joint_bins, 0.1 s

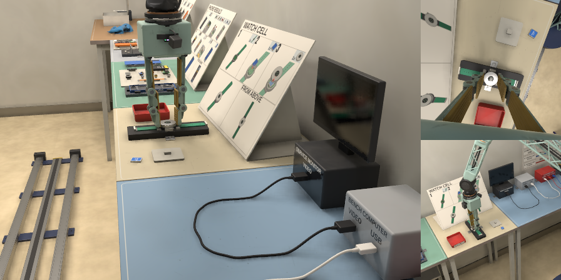R joints -47 47 108 0 25 -49, 539 546 49, 0 0 -100, -99 -11 0, 42. Torso joints 162. Base. Camera 419 -565 414, 19 91 -36, 98 -21 0

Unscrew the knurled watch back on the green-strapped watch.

128 128 128 128 128 97 49 128 128 128 128
